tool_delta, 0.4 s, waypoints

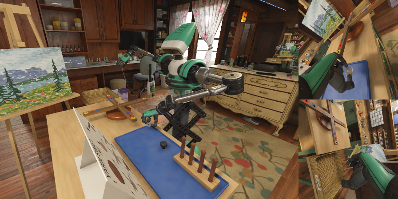R -265 257 1406, -47 86 18, -38 -1 -93, 53, tips 15 13 124, 21 80 126, 4 81 125, -12 81 122, -27 83 109. L -1 490 751, -16 99 -5, 89 13 -43, 15, tips 17 -26 106, 17 -68 108, 6 -44 64, -10 -42 57, -22 -41 52. Base. Camera 536, 0 39 92, 100 -1 0

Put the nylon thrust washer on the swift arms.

R500500500500500500501t500500499m500500500r500500500l500499500 L494434455518486500496t500498499i500504498m500500500r500500500l500500500 B500500500
